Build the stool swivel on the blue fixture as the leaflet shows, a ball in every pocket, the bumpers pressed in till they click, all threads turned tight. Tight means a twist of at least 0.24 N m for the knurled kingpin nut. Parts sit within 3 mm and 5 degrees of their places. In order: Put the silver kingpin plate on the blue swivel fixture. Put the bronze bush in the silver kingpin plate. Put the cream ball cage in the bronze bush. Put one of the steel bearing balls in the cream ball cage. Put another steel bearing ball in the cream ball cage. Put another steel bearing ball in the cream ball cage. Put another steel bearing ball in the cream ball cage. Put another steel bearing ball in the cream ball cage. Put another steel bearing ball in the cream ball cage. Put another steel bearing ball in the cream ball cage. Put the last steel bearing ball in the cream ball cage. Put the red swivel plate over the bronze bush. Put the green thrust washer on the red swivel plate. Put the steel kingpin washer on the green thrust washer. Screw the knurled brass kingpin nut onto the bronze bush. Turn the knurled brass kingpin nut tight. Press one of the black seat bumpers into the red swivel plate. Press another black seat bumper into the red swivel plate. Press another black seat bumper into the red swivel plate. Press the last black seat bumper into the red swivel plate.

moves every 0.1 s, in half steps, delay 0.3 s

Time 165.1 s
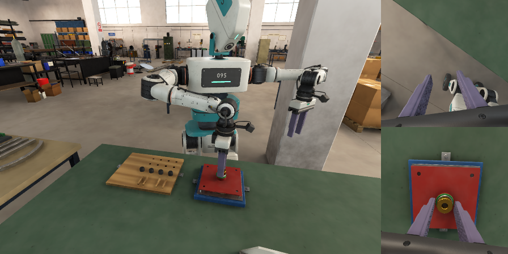C526 R526620394501600500488500401042e458542424 L621604444500600500414500448054e668542503

R500500500500394500500e500502500
R500498500500394500500
R502500501500394500500
R500500500500394500500e500500500
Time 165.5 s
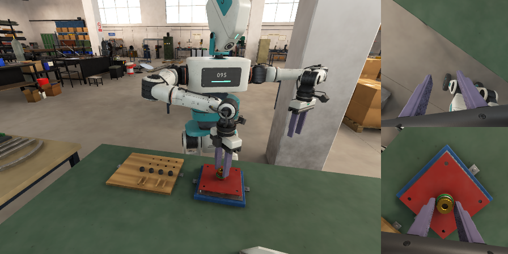C526 R526620394500600500554500416042e458543424 L621604444500600500414500448054e668542503

R500500500500394500500 Le499506497
R500500500501394498500e500498500
R500500500501394498500
R499498497500396500500
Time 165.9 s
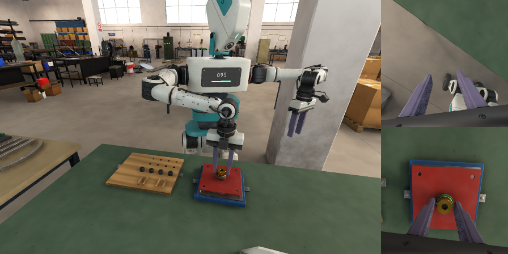C526 R526620394500600500598500480042e458543424 L621604444500600500415500448054e668542503

R500502500500402500500
R502500501500438500500
R499500502500478500500
hold
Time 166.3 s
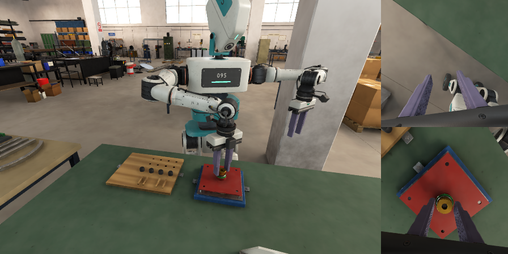C526 R526620394500600500583500556042e458543424 L621604444500600500414500448054e668542503

hold
R500500500500502500460
R500500500500502500460
R500500500500502500460
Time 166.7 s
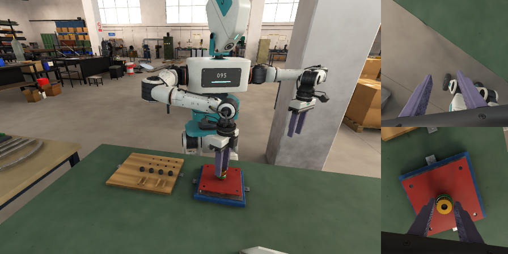C526 R526620394500600500564500577042e458544424 L621604444500600500414500448054e668542503

R500500500500510500500e502490501
R500500500500546500500
R501500498500584500490
R501500498500602500490
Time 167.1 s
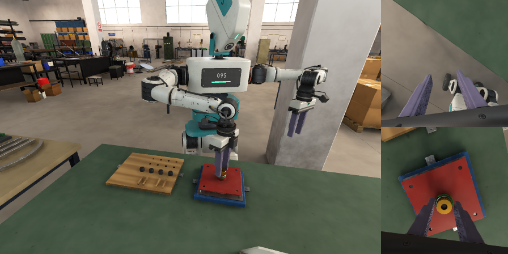C526 R526620394500600500565500576042e458544424 L621604444500600500414500448054e668542503

R501500498500606500490e500498500
R501500498500606500500
R498500499499606502500e500494500 Le499498502
R498500499500606500500
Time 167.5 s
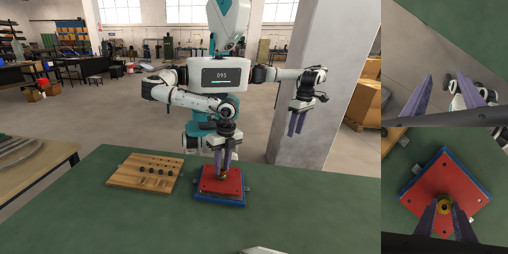C526 R526620394500600501594500533031e458544424 L621604444500600500414500448054e668542503

R498500499500606500500
R498500499499606502500e502494501 Le500500500
R498500499500606500500
R498500499500606500500
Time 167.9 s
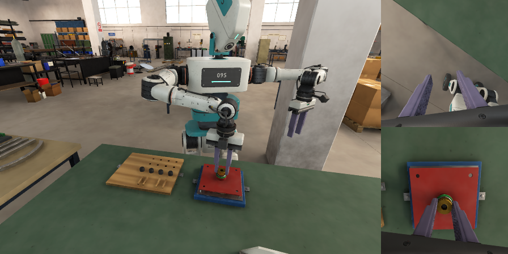C526 R526620394501600500585500447031e458543424 L621604444500600500415500448054e668542503

R496500500500606500500e500492500
R497500501500606500500
R497500501502606501500
R497500501502606501500
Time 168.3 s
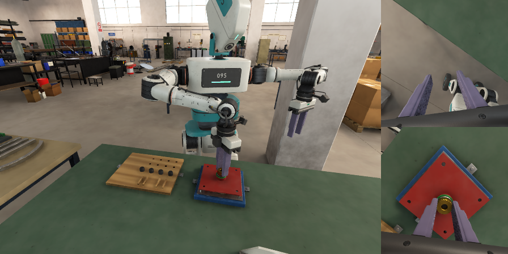C526 R526620394501600500522500402031e458542424 L621604444500600500414500448054e668542503

R496500502502606501500e503494499
R496500502502606501500
R496500502502606501500
R498500503500606500500
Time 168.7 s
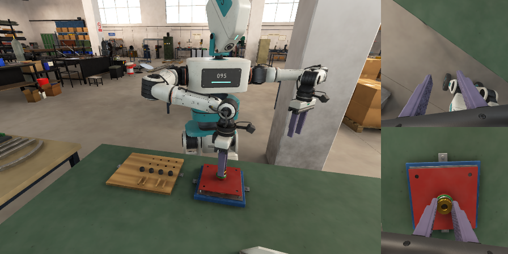C526 R526620393500600500454500411031e458542424 L621604444500600500414500448054e668542503

R498500503500606500500e503494499
R498500503501606498500
R498500503501606498500
R500500504501606498500e500494500
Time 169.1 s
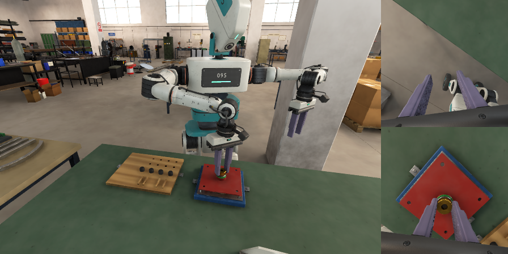C526 R526620393500600499404500471031e458542424 L621604444500600500414500448054e668542503

R500500504501606498500
R501500503501606498500
R501500503501606498500e500496500
R501500503501604498500
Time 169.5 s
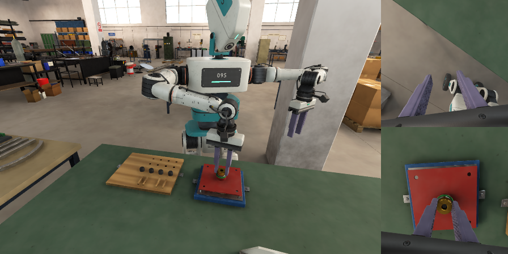C526 R526620393499600500413500549031e459540424 L621604444500600500414500448054e668542503

R501500503499598497500
R502500501498562499500
R502500501498522499500
hold
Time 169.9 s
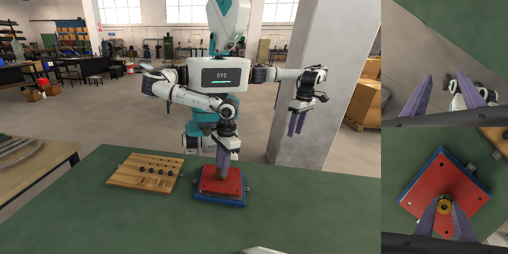C526 R526620393499600500473500596031e459539424 L621604444500600500414500448054e668542503

hold
R502500501500498500511
hold
R502500501498498499500
R502500501498490499500
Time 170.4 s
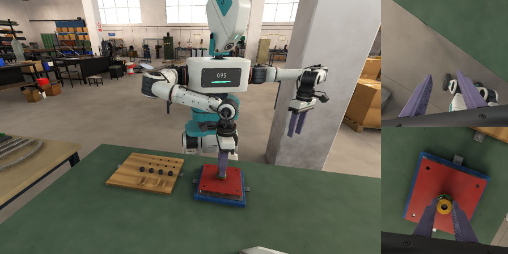C526 R526620393499600500500500600031e459540424 L621604444500600500414500448054e668542503

R502500501500454500500e503496499
R502500501500414500500 Le501506498
R502500501500396500500
R500500500500394500500e497502501
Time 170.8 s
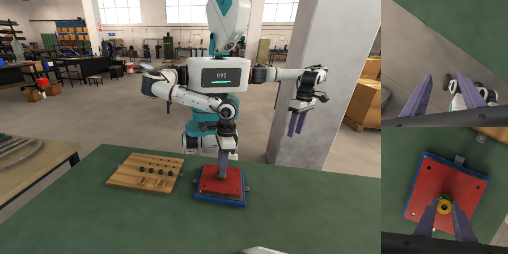C526 R526620393499600500486500599031e459539424 L621604444500600500414500448054e668541503

R498498499500394500500
R498500499500394500500
R500502500500394500500
R500500500500394500500e500500500
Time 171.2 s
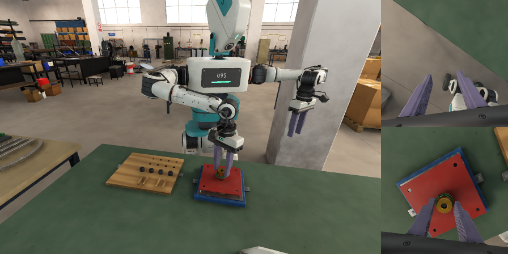C526 R526620394500600500426500568042e458540424 L621604444500600500414500448054e668542503

R500498500500394500500
R500500500500394500500
R500502500500394500500e500502500
R501500498500396500500
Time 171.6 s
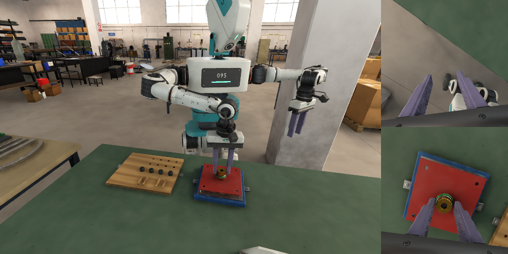C526 R526620394500600500401500484042e458541424 L621604444500600500414500448054e668543503

R500500500499396502500
R500500500499394502500
R500500500500394500500e503498499
R500500500500394500500
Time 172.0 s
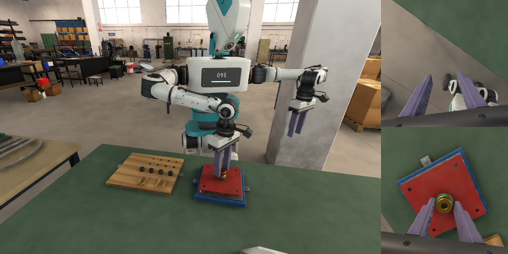C526 R526620393500600500434500425042e458542424 L621604444500600500414500448054e668542503

R500500500500394500500
R500500500500394500500
R500500500500394500500e503498499
R500500500500394500500
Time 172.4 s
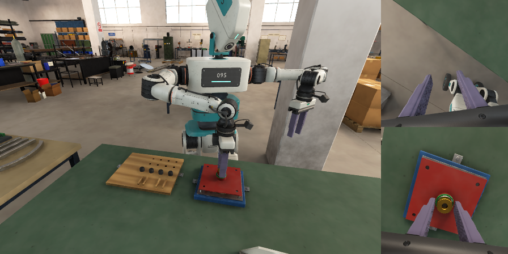C526 R526620394500600500508500400042e458542424 L621604444500600500414500448054e668542503

R500500500500394500500
R500500500500396500500
R500500500500396500500e497498501 Le499500502
R500500500500394500500
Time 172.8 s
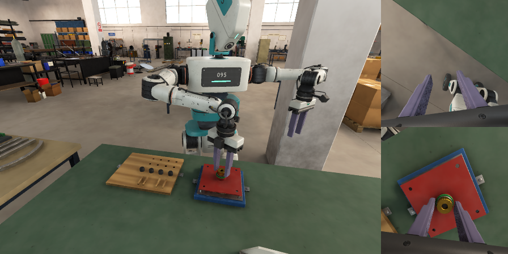C526 R526620394500600500577500436042e458543424 L621604444500600500414500448054e668542503

R500500500500394500500
R500500500500394500500e496502502
R500500500500394500500
R500500500500402500500e500498500
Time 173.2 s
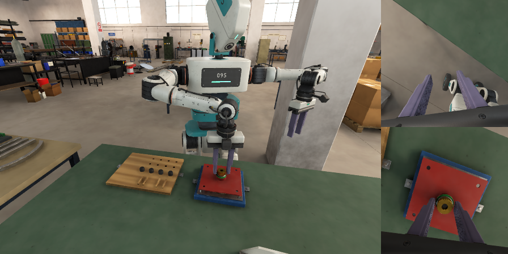C526 R526620394500600500598500519042e458544424 L621604444500600500414500448054e668542503

R500500500501438498500
hold
R500500500500498500500
hold
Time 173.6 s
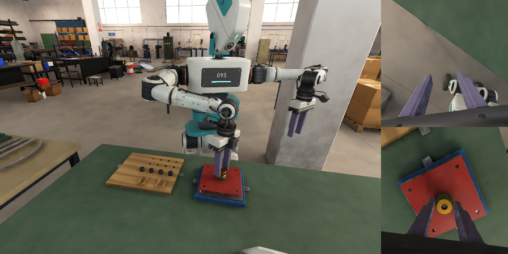C526 R526620394500600500565500576042e458543424 L621604444500600500415500448054e668542503

R500500500500500500460
R500500500500502500460
R500500500500502500460
R500500500500502500500
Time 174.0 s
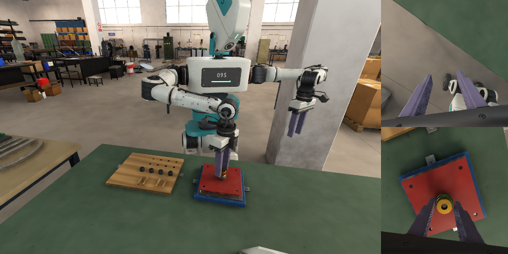C526 R526620394500600500565500576042e458544424 L621604444500600500414500448054e668542503

R500500500500510500467
R500500500500546500500
R500500500500584500500e501498498
R500500500500602500500 Le499506497
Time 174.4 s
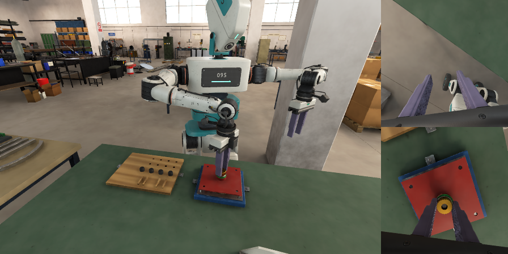C526 R526620394500600500566500575032e458544424 L621604444500600500414500448054e668542503

R500500500500606500500e500498500
R500500500500606500500
R500500500500606500500e503494499
R498500499500606500500
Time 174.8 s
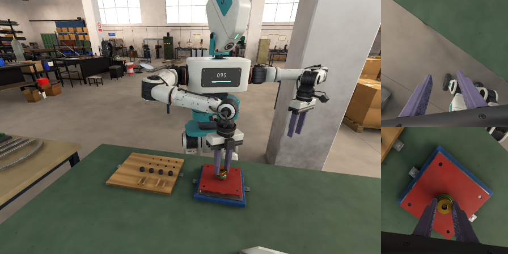C526 R526620394500600500597500523032e458544424 L621604445500600500414500448054e668542503

R498500499500606500500
R498500499500606500500e500496500 Le499500502
R498500499500606500500
R497500501500606500500
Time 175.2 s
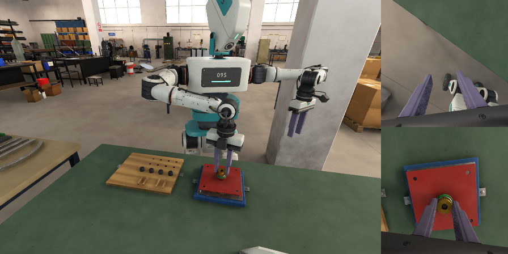C526 R526620394500600500584500446032e458543424 L621604444500600500415500448054e668542503

R497500501500606500500e497496501
R497500501500606500500
R497500501502606501500
R497500501502606501500e505496499
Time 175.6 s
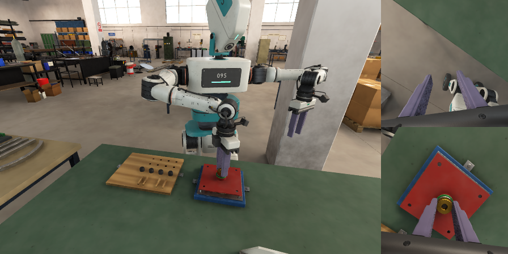C526 R526620394501600500521500402032e458543424 L621604444500600500415500448054e668542503

R497500501502606501500
R497500501500606500500
R496500502500606500500e500494500
R498500503502606501500
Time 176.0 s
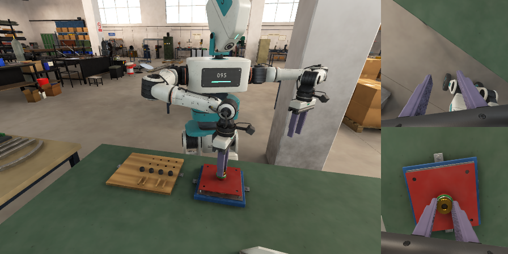C526 R526620393500600500437500423032e458542424 L621604444500600500414500448054e668542503

R498500503502604501500
R498500503503604499500e500498500
R498500503501606498500
R499500502500606500500
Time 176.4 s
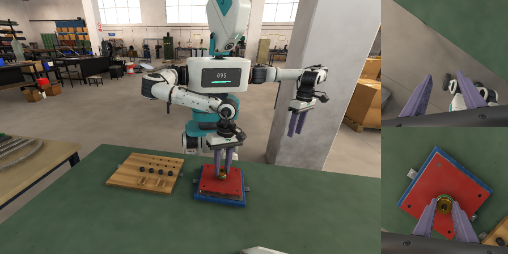C526 R526620393500600499402500481032e458541424 L621604444500600500414500448054e668542503

R499500502500606500500e503496499
R501500503500606500500
R501500503500606500500e499492502
R501500503500606500500
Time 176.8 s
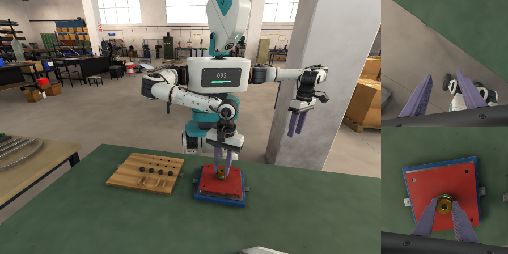C526 R526620393500600500424500565032e458541424 L621604444500600500414500448054e668542503

R501500503500598500500
R501500503501562498500
hold
hold
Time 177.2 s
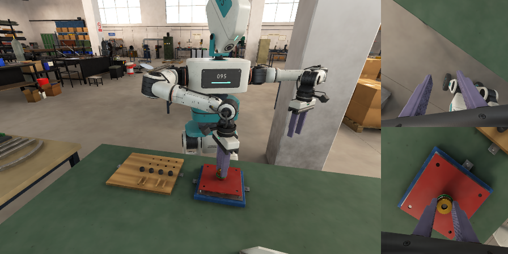C526 R526620393499600500483500598032e459540424 L621604444500600500414500448054e668543503

hold
R500500500500498500510
hold
R502500501500498500500
R502500501500490500500
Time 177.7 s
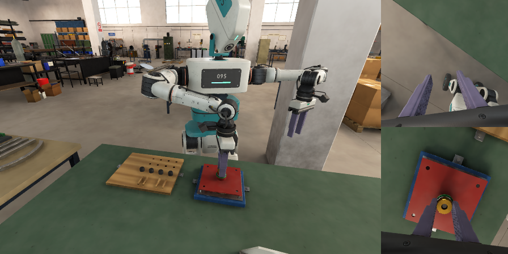C526 R526620393500600500501500600032e458540424 L621604444500600500414500448054e668542503

R500500500500452500500e500494500
R498500499500414500500
R500500500500396500500
R500502500500394500500
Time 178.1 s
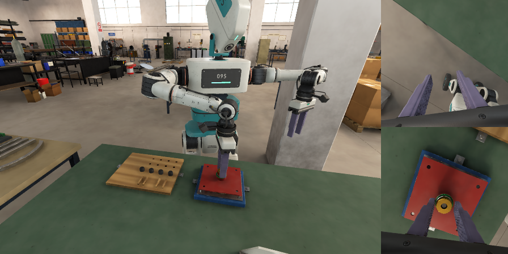C526 R526620394500600500493500600042e458540424 L621604444500600500414500448054e668542503

R500500500500394500500e500500500
R500500500500392500500
R500498500500392500500
R498500499499392502500e500502500
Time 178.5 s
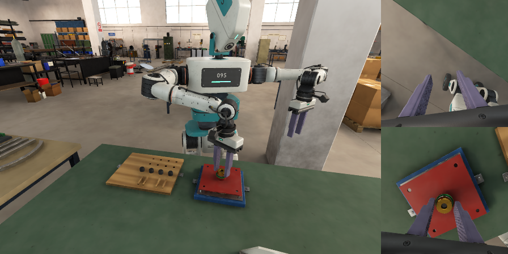C526 R526621394500600500419500559042e458541424 L621604444500600500414500448054e668542503

R500500500499392502500
R502500501500394500500
R500500500500394500500e497502501
R498500499500400500500
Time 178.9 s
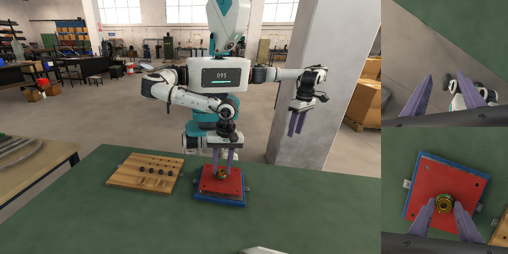C526 R526620394500600499400500492042e458541424 L621604444500600500414500448054e668542503

R500500500500438500500
R500502500500478500500
hold
hold
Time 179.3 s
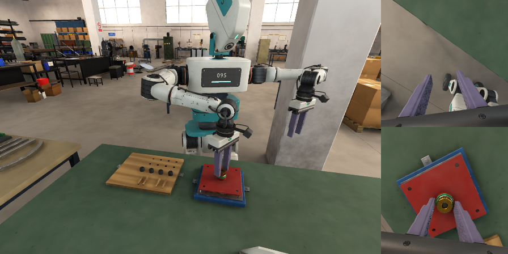C526 R526620394501600500434500425042e458542424 L621604444500600500414500448054e668542503

R500500500500502500460
R500500500500502500460
R500498500500502500460
R500498500500510500500
R500500500500546500468e505492499
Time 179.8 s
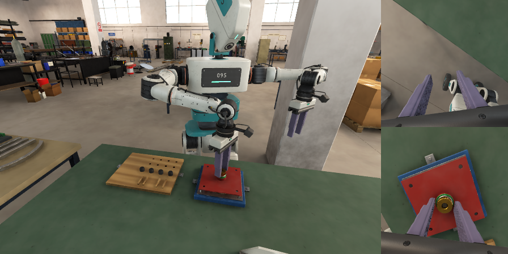C526 R526621394501600500435500424042e457542424 L621604444500600500414500448054e668542503

R501500498500586500500
R501500498500604500500
R501500498500606500500
R498500499500606500500e503494499
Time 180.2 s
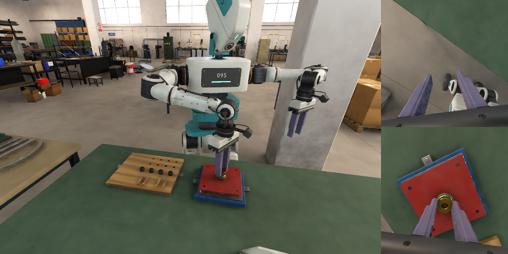C526 R526621394501600500424500435031e458542424 L621604444500600500414500448054e668542503

R498500499500608500500
R498500499502608501500
R498500499502608501500e502492501
R500500500500500500500
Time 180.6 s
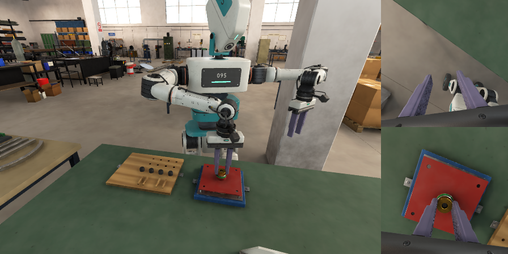C526 R526621394500600500400500508031e458541424 L621604444500600500415500448054e668542503

hold
hold
hold
hold
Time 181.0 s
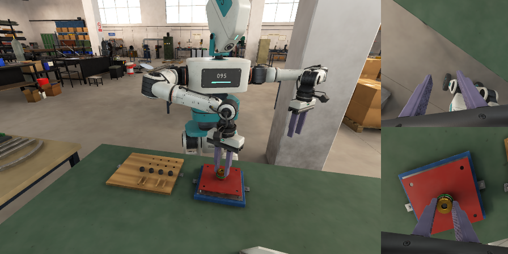C526 R526621394500600500415500552032e458541424 L621604444500600500414500448054e668542503

hold
R500500500500506500500
R500500500500514500500
R500500500500520500500
R500500500500498500500
hold
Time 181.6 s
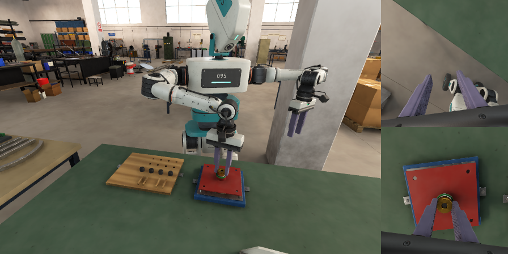C526 R526621394500600500412500547031e458541424 L621604444500600500414500448054e668542503

hold
hold
hold
R500500500500498500511
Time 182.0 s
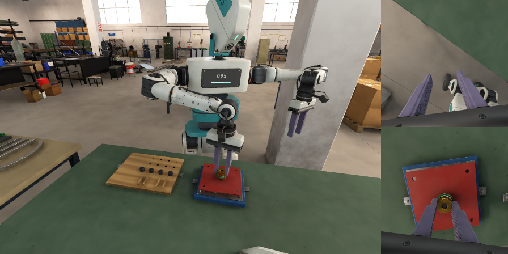C526 R526621394500600500412500547031e458541424 L621604444500600500414500448054e668542503

hold
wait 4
R500498500
R499476502
R495454501
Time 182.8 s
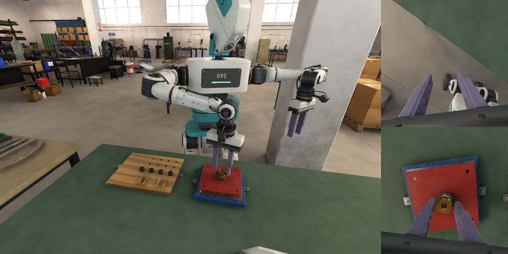C526 R526621394500600500412500547042e458541424 L621604444500600500414500448054e668542503

R473454507
R447468515
R423488519e425484523
R412504522500498500500
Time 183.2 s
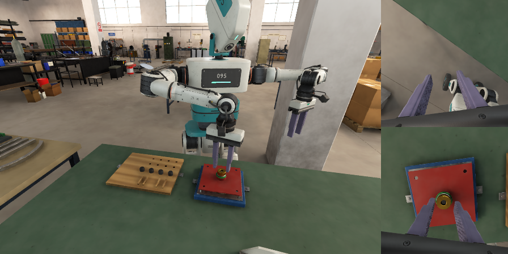C526 R524613394500600499411500546042e455538425 L621604444500600500414500448054e668542503

R408520524
R408528524
R407534523
R408534524502498501500
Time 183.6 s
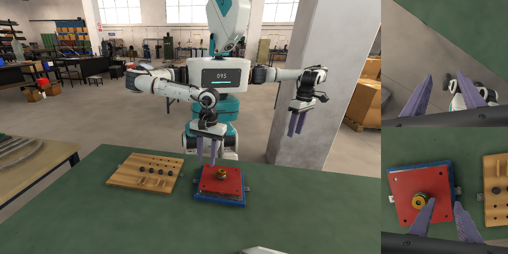C526 R508613398501600499411501546042e442536429 L621604444500600500414500448054e668542503

R409534522
R411532523e437510553
R424528522502500501500e450506547
R442520514e463506538
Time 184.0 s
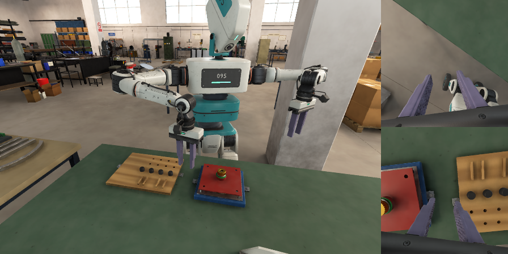C526 R486621404501600499411501545042e421541441 L621604444500600500414500448054e668542503

R467514508e480506521
R489504503
R498500499
R500500500
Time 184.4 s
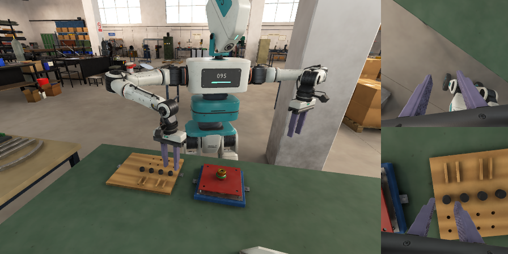C526 R473625407500600500411501545042e413542449 L621604444500600500415500448054e668542503

R500500500500498500492
R500504500
R500510500500500500500
R502514501
